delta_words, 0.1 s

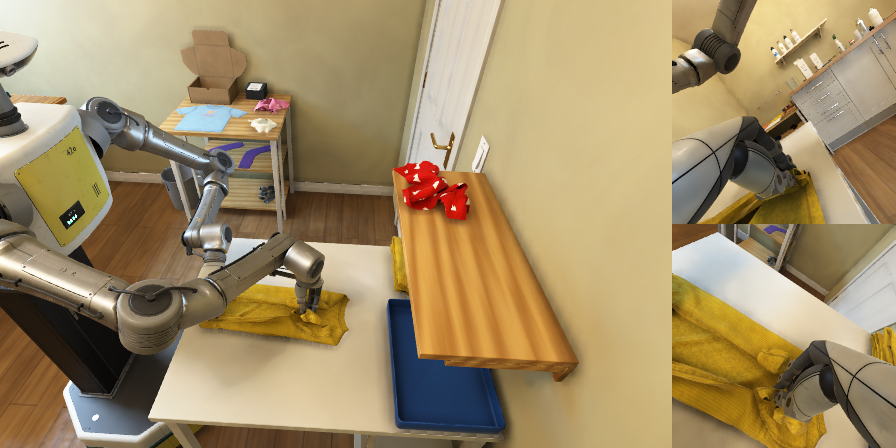R -61 858 609, -7 92 -37, 18 38 91, 0, tips 19 50 131, 25 62 136, 5 58 135, -11 54 131. L -339 879 602, 3 88 -47, -5 47 88, 0, tips 17 -41 134, 26 -54 136, 9 -55 136, -11 -51 132. Base. Camera 1697, 2 65 76, 100 -4 0

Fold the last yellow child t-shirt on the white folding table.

R down 11 away 7 tipnear 1 ccw 1t503530483i497475488m500490495r500500500 L down 5 away 3 tipnear 1t505460478i493525487m497513493r500499500 B500500500
